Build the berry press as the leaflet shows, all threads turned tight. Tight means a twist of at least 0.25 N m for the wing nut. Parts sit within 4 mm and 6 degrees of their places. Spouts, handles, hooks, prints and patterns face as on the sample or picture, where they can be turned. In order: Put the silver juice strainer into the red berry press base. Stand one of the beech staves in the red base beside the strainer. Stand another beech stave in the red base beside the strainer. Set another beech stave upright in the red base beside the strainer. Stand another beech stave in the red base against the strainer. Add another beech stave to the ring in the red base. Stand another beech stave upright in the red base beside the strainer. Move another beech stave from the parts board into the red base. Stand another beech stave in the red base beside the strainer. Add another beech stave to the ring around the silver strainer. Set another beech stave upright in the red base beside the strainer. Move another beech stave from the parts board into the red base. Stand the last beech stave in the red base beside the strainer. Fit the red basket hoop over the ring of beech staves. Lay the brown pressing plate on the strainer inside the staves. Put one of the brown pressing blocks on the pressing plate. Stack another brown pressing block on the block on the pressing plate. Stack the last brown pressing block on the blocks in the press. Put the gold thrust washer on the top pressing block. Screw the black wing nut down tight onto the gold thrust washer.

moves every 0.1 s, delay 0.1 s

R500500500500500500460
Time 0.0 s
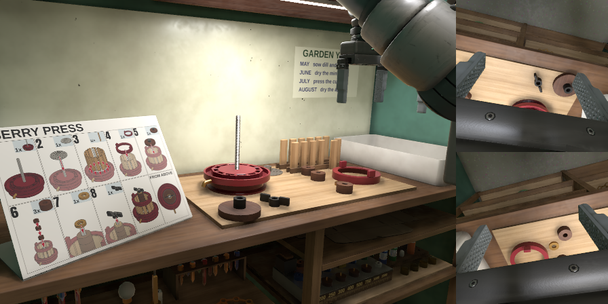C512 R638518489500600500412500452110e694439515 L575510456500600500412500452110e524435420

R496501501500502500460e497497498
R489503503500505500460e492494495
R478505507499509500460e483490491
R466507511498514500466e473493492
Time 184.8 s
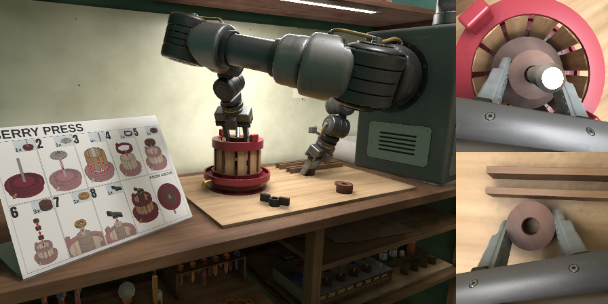C512 R575586583466587537573500568050e650496579 L507552540515586548596500471051e476479450

R500500500500500500490 L500503500
hold
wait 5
L500501500500500500510
hold
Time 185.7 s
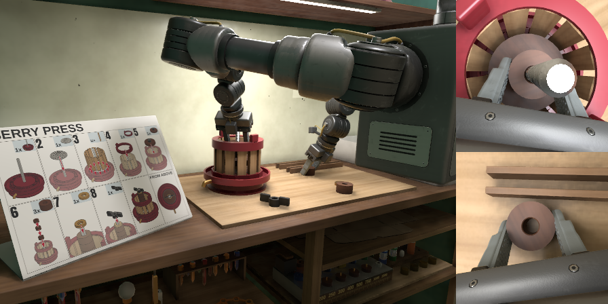C512 R575586583466587537573500568049e650496579 L507554540515586548596500471051e476481450

hold
hold
R499496499 L500496498e501494500
R497489498 L499489494
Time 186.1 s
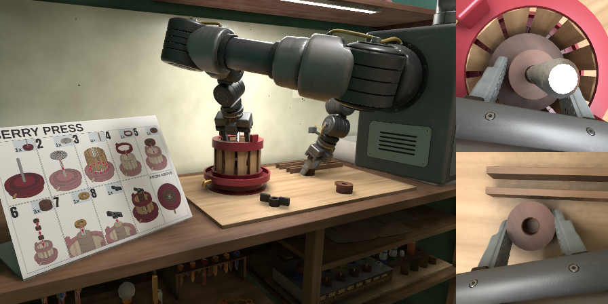C512 R575586583466587537573500568049e650496579 L507554540515586548596500471061e476480450

R490480493 L496477488499500501500
R479470487e475477496 L493464483498500501500
R471464483e466470492 L488464474496500501511
R467463480 L480479462493500502500
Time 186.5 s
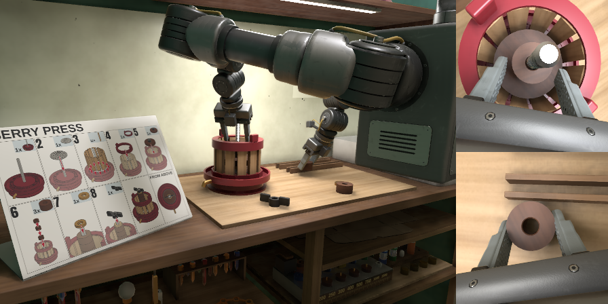C512 R571578580466587536573500569049e645490578 L506545536514587547596501471061e475473446

R467464480 L475498454491500502500
R466462480 L473510452490500503500
R467464480 L475520452490501503500
R466464480 L476524455491500503500e491503476
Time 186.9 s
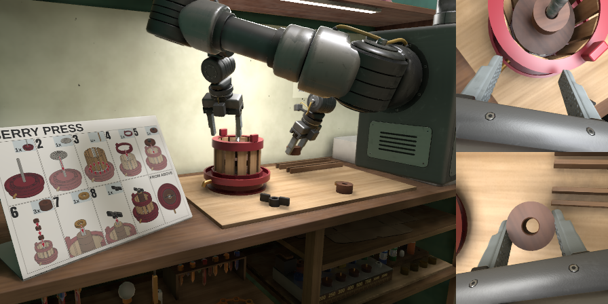C512 R557562571466587537573500568049e630478573 L496542518511592537596500471072e471469434

R466464480e470472479 L481523463492500502500
R466464480e470465473 L487517474494500502500
R466465480e471467471 L493510485496500501500
R466465480e473474472
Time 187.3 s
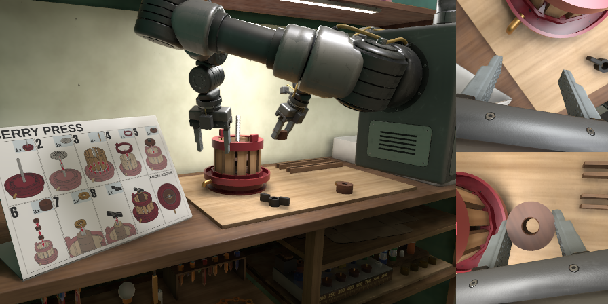C512 R542546562466587536573500568049e616465563 L488551502508596526596500471072e468471426

R465465480e474480472 L500501499
R465466479e474481469
R464467479e475476463
R463469478e474479460
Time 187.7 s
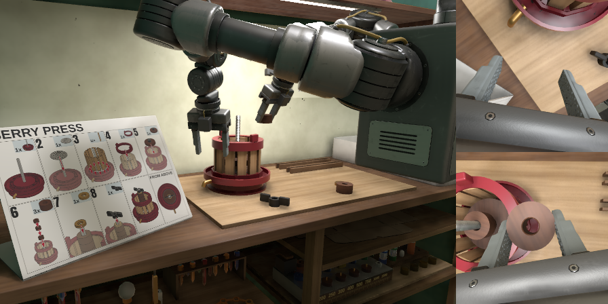C512 R525530552466587536573500568049e602453546 L488552501508597525596500471072e468471425

R461473477e472488460
R461482477e470498461
R468495482
R482508490
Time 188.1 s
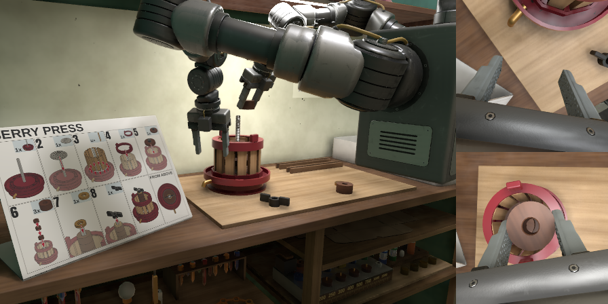C512 R511520543466587536573500568049e592450532 L488552500507597525596500471072e468471425

R494511497
R499506500500500501500
hold
hold
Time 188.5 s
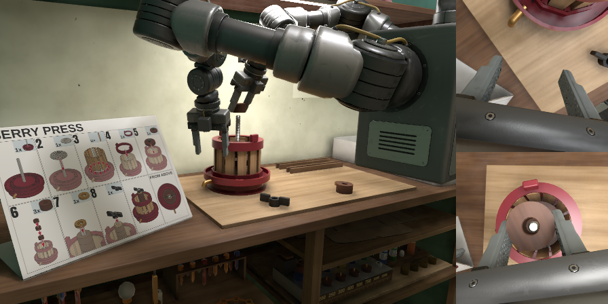C512 R506523540466587537573500568049e588453529 L488552501508597525596500471072e468471425

hold
R501503498
R501507497
R501509498
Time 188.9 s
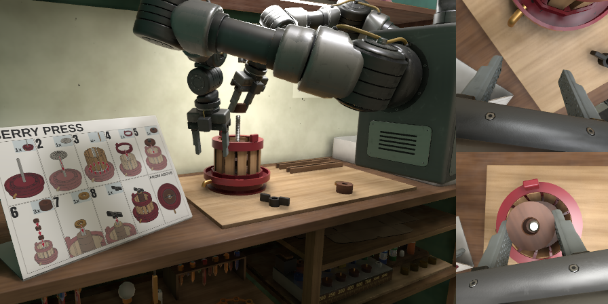C512 R506524540466587536573500569049e588453529 L488552500508597525596500471072e468471425

R500511500
R500517500
R501525500
R500533499
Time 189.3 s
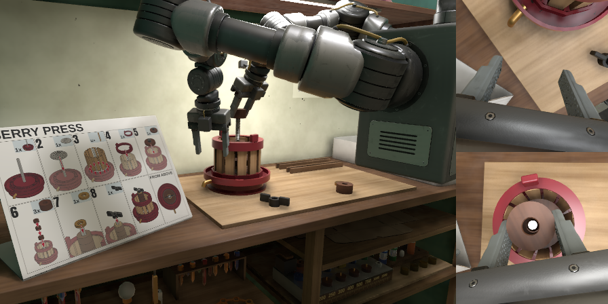C512 R506530540466586537573500568049e586458531 L488552500508597525596500471072e468471425

R500537499
R501532499
R501522499
R501513499
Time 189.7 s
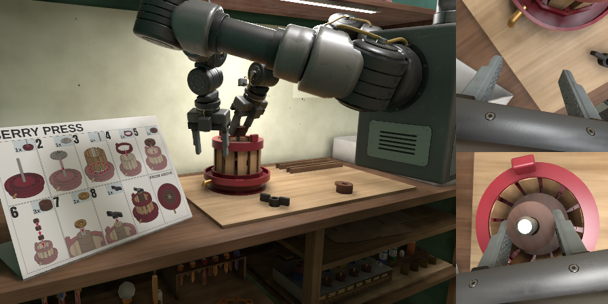C512 R506543540466587537573500568049e584464532 L488552501508597525596500471072e468471425

R501507499
R500503499
hold
hold
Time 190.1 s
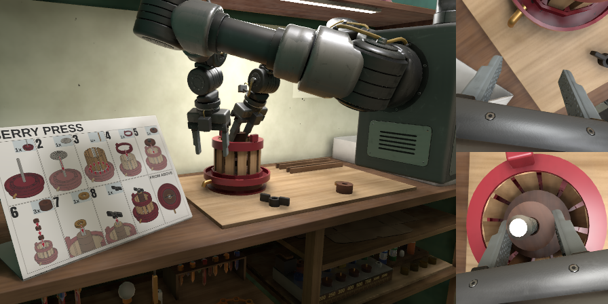C512 R506547540466587537573500568049e584467533 L488552500507597525596500471072e468471425

hold
R500501499500499500512
hold
hold
hold
